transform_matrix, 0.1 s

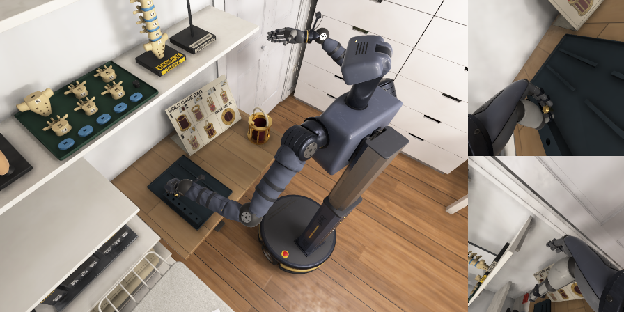R 601 -122 1340, 1 100 -4, 100 -1 -9, 96, tips 15 -12 123, 21 106 124, 4 106 125, -13 107 122, -28 104 102. L 401 627 857, -1 17 -99, -100 -8 0, 12, tips 16 -33 125, 23 -57 126, 6 -63 126, -10 -40 63, -21 -40 56. Base. Camera -257 742 2058, 47 -33 -82, -57 -82 0
right matrix: 0.086 0.996 0.009 0.601 0.038 -0.012 0.999 -0.122 0.996 -0.086 -0.039 1.340; gripper: 0.096; thumb: 0.015 -0.012 0.123; index: 0.021 0.106 0.124; middle: 0.004 0.106 0.125; ring: -0.013 0.107 0.122; little: -0.028 0.104 0.102
left matrix: 0.075 -0.997 -0.011 0.401 -0.983 -0.076 0.165 0.627 -0.166 -0.001 -0.986 0.857; gripper: 0.012; thumb: 0.016 -0.033 0.125; index: 0.023 -0.057 0.126; middle: 0.006 -0.063 0.126; ring: -0.010 -0.040 0.063; little: -0.021 -0.040 0.056
base: 0.000 0.000 0.000

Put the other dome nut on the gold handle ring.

right matrix: 0.086 0.996 0.009 0.601 0.037 -0.012 0.999 -0.123 0.996 -0.086 -0.038 1.340
left matrix: 0.070 -0.997 -0.015 0.403 -0.983 -0.071 0.168 0.616 -0.169 0.003 -0.986 0.893; gripper: 0.000; thumb: 0.016 -0.041 0.122; index: 0.023 -0.056 0.125; middle: 0.006 -0.057 0.123; ring: -0.010 -0.040 0.061; little: -0.021 -0.040 0.055
